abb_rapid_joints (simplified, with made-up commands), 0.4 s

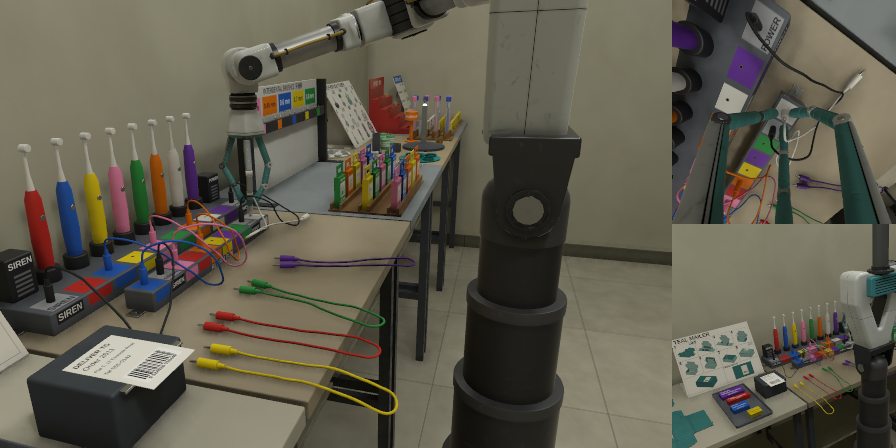R joints 79 60 -98 96 82 -73 -143, 570 -401 77, 1 0 -100, -100 1 -1, 21, tips 0 -17 199, 15 8 200, -15 8 199. Torso joints 436. Base. Camera 45 644 391, 28 -91 -31, -96 -29 -1
MoveAbsJ [79.1,60.4,-97.8,95.7,81.9,-72.8,-142.7], v10, fine, tool0;
g_MoveTo 20.6;
Set_thumb [0.0,-16.6,199.2];
Set_index [14.6,8.2,199.7];
Set_middle [-14.6,8.3,199.1];
Set_torso [435.9];
Set_base [0.0,0.0,0.0];

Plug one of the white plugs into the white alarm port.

MoveAbsJ [79.5,60.6,-97.6,95.9,82.1,-73.3,-142.7], v20, fine, tool0;
g_MoveTo 20.9;
Set_thumb [0.0,-17.3,199.8];
Set_index [14.3,8.7,199.9];
Set_middle [-14.8,8.6,199.1];
Set_base [0.0,-0.1,0.0];
